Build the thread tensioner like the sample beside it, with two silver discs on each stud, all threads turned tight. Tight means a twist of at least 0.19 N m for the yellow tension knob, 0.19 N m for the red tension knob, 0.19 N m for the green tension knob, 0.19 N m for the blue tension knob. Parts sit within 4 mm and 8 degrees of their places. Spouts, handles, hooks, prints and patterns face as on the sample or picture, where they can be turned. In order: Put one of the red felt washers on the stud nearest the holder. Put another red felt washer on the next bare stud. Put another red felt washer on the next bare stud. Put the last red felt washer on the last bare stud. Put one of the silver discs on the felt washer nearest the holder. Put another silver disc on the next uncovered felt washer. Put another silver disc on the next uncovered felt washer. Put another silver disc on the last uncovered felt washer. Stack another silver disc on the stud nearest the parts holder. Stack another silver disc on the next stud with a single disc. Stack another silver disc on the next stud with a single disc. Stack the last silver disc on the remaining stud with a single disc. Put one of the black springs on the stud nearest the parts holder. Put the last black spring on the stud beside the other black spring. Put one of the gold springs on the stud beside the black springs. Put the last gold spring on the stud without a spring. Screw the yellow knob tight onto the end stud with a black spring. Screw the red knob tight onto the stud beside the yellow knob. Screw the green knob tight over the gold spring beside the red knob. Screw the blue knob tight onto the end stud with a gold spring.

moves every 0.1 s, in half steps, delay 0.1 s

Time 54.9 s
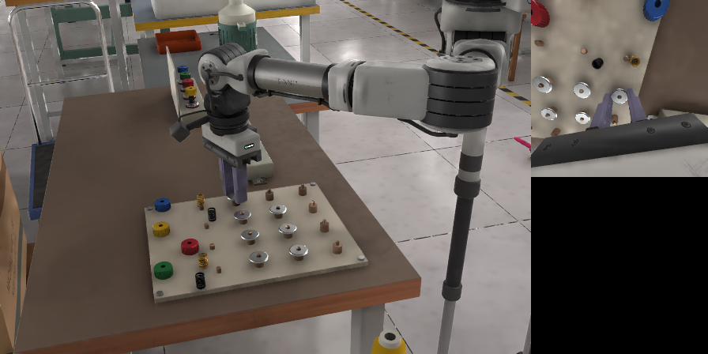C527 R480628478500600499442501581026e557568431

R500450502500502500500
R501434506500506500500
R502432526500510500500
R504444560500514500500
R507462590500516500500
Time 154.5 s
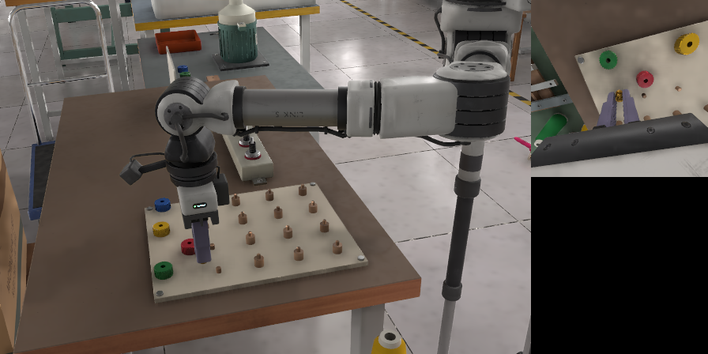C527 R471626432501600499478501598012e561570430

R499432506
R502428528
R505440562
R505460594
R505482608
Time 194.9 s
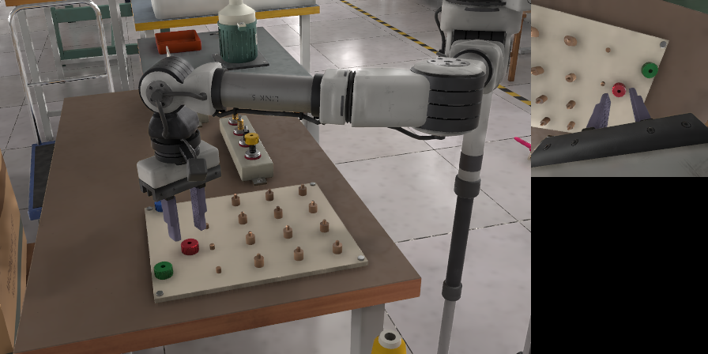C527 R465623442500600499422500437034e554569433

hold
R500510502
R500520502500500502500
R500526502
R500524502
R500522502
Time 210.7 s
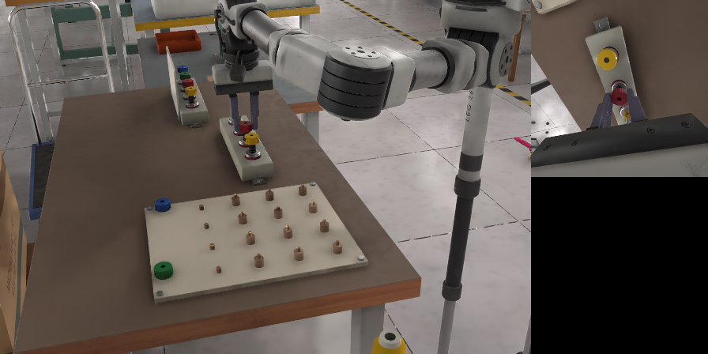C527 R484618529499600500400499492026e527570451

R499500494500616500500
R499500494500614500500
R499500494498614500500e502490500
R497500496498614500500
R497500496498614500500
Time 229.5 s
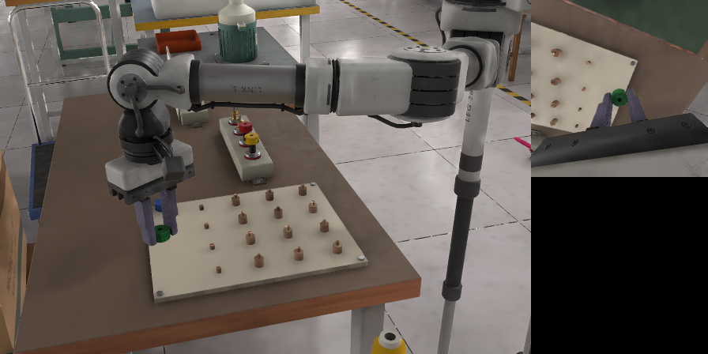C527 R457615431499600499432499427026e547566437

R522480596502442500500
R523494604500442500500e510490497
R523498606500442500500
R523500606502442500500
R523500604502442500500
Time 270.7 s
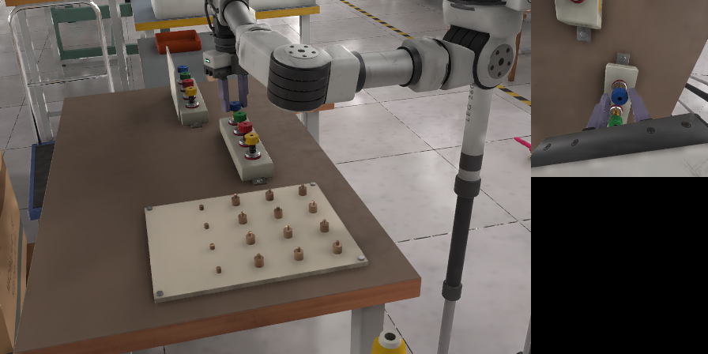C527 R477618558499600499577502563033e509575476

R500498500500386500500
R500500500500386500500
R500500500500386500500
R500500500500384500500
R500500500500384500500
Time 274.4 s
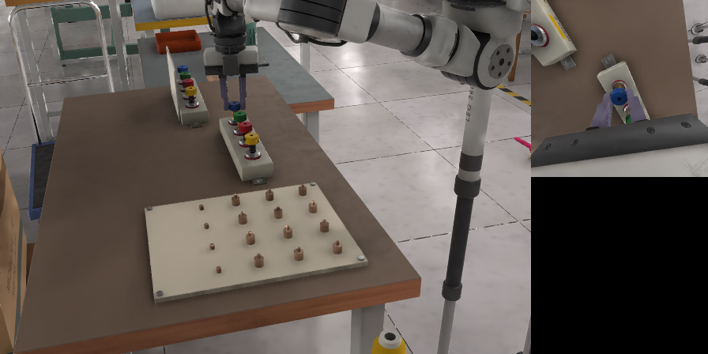C527 R477618558499600499600501496026e514548478

R500500500500612500500e491534493
R500500500500614500500
R502500500500614500500
R502500500500616500500
R502500500500616500500
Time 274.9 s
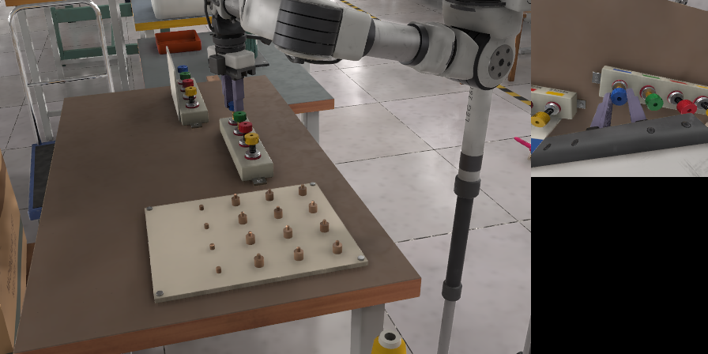C527 R476618559499600500552500415026e512556476

R502500498500614500500
R502500498500614500500
R504500497500614500500
R504500497500614500500
R503500495500616500500
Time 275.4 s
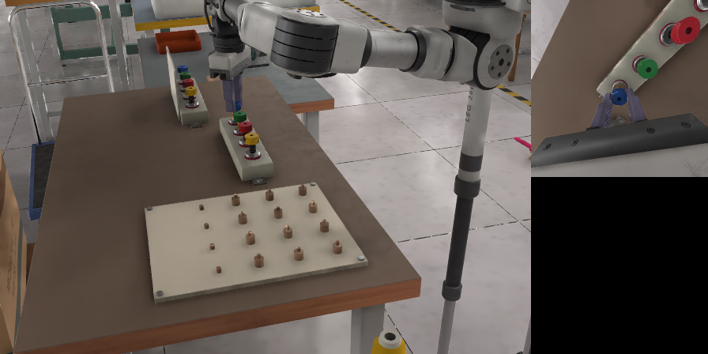C527 R476618559499600500453499412026e511562476

R501500496500616500500
R501500496500614500500
R501500496500614500500
R501500494500614500500e497524496
R501500494500614500500
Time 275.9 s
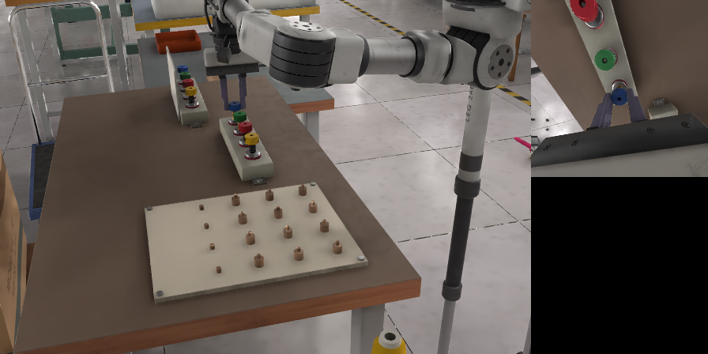C527 R477618559499600500400499497026e510566476

R499500494500614500500
R499500494500614500500
R499500494500614500500
R497500494500614500500
R497500496500614500500
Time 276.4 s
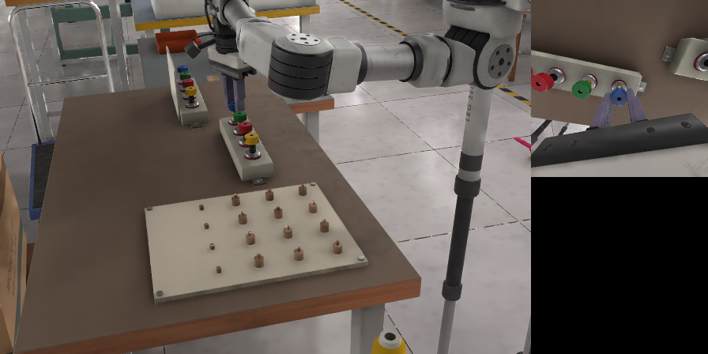C527 R477618559499600500447500585026e509571476

R497500496500614500500
R497500496500614500500
R497500496500614500500
R497500496500614500500
R498500498500614500500
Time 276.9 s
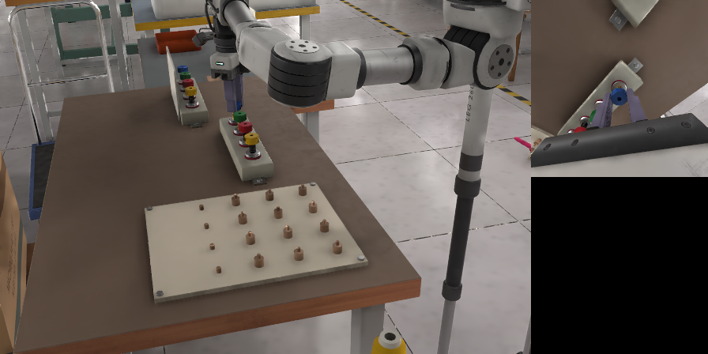C527 R477618559499600499547501588026e509573476

R498500498500590500500e498512502
R498500498500546500500
hold
hold
R498500500500498500510
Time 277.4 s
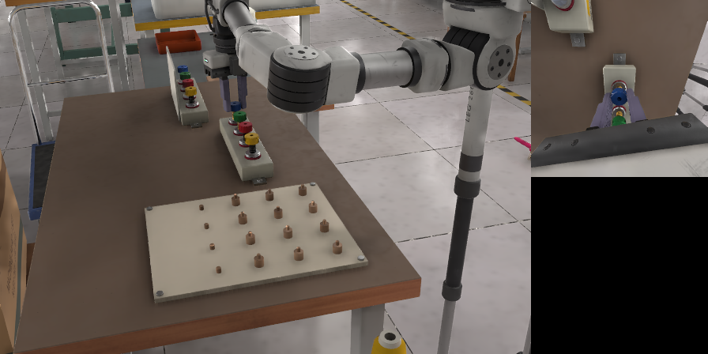C527 R477618559499600499589501545026e509575476

R498500500500498500508
hold
hold
R500500500500492500500
R502500500500454500500
R500500500500412500500
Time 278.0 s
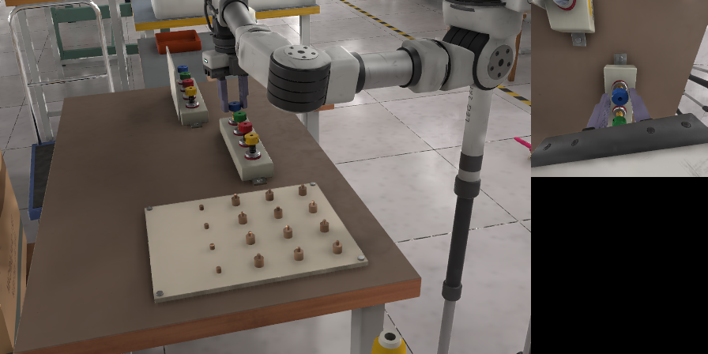C527 R476618558499600499588501547034e509575476

R500500500500390500500
R500500500500386500500
R500500500500386500500e502494498
R500500500500384500500
R500500500500384500500
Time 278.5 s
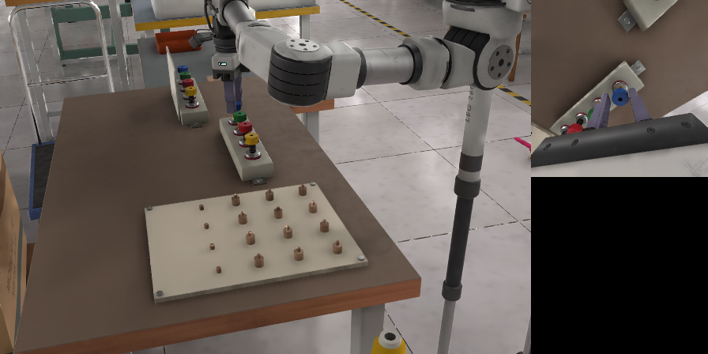C527 R477618558499600499516501599034e509573476

R500498500500386500500
R500500500500386500500
R500500500500386500500e502492498
R500500500500386500500
R500500500500386500500
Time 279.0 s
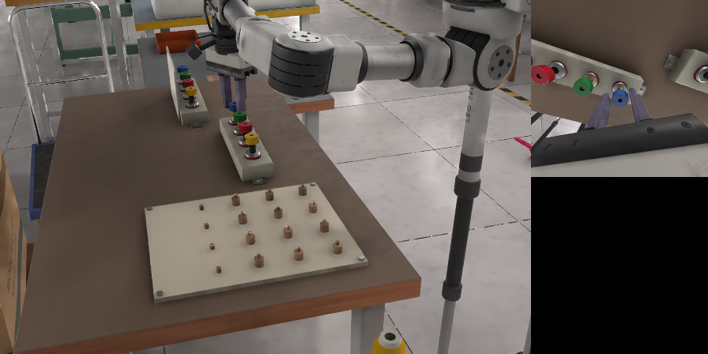C527 R476618558499600499422500563034e510569476

R500500500500384500500
R500500500500384502500
R500500500500386502500e504486497
R500500500500386500500
R500500500500386500500
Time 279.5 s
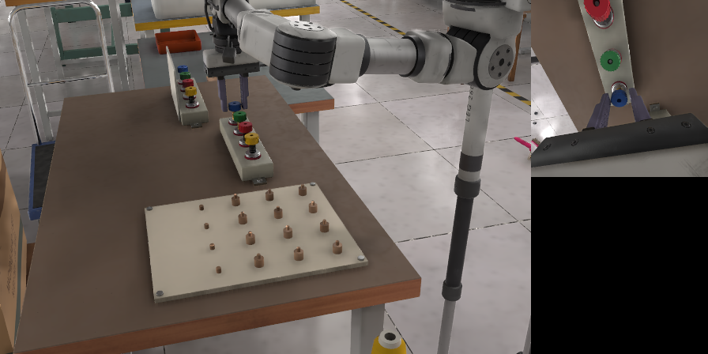C527 R476618558499600499407499464034e510565475

R500500500500386500500
R500500500500386500500
R500500500500384500500e504484499
R500500500500384500500
R500500500500386500500
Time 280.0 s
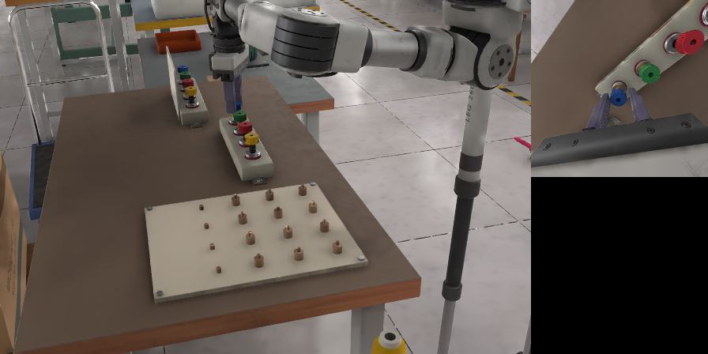C527 R476618558499600499484499401034e511560476

R500498500500386500500
R500498500500386500500
R500500500500386500500e505478505
R500500500500386500500
R500500500500384500500
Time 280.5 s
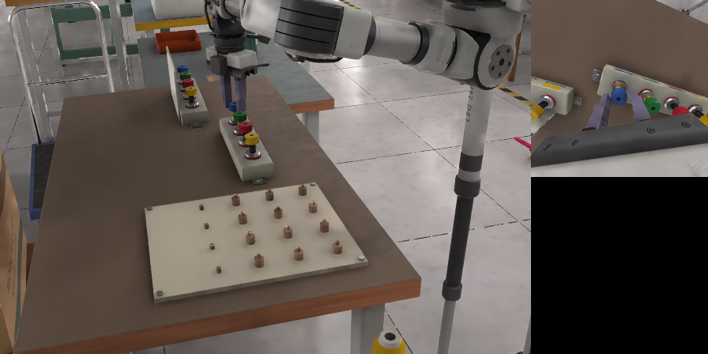C527 R477618558499600499577500436034e513554476

R502500500500392500500
R500500500498432500500
R500500500500474500500
hold
R500500500500500500483
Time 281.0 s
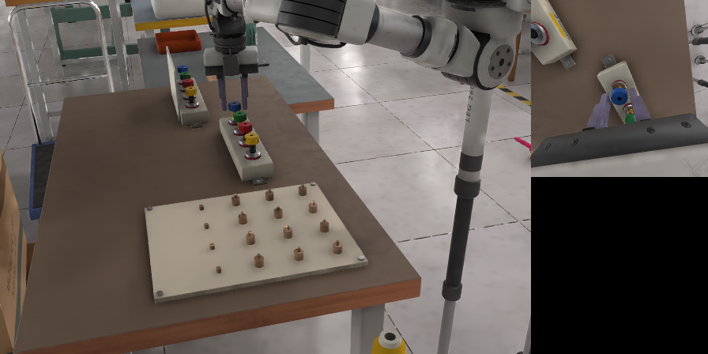C527 R477618558499600499600501504034e514548478

hold
hold
hold
R500500500500508500500
R500500500500546500500
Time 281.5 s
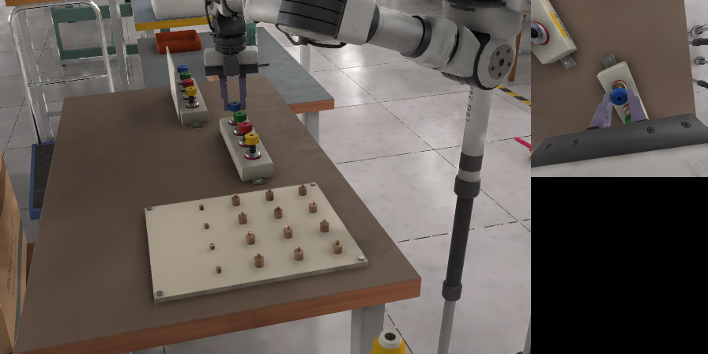C527 R477618558499600499600501504026e514548478

R500500500500586500500
R500500500500606500500e491534493
R500500500500610500500
R502500500500612500500
R502500500500612500500
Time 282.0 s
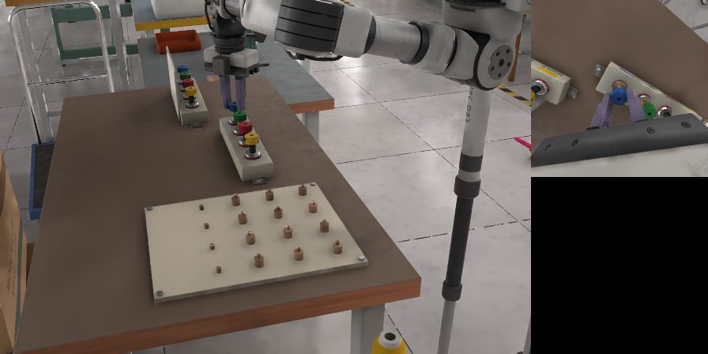C527 R476618559499600499578501437026e513554477

R502500500500610500500
R502500500500610500500
R502500498500612500500
R504500497500612500500
R504500497500612500500
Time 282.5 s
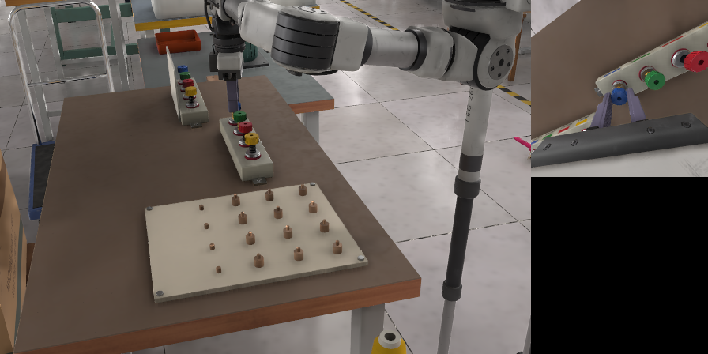C527 R476618559499600500488499401026e511560476

R504500497500610500500
R503500495500610500500
R501500496500612500500
R501500496500612500500
R501500496500610500500
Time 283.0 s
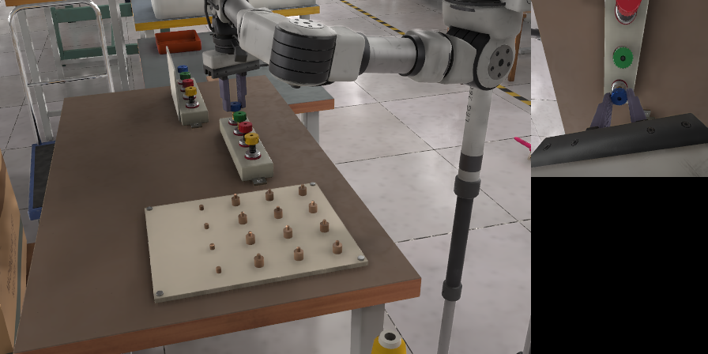C527 R476618559499600500409499458026e510565476

R501500494500610500500
R501500494500610500500
R499500494500610500500
R499500494500612500500e496518503
R499500494500612500500
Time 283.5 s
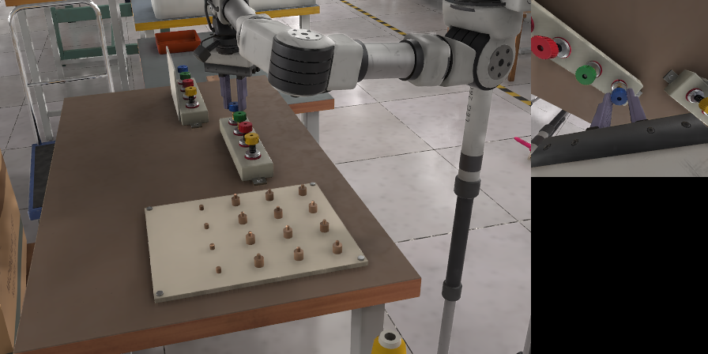C527 R477618559499600500416499554026e510569476

R497500494500610500500
R497500494500610500500
R497500496500610500500
R497500496500610500500
R497500496500610500500
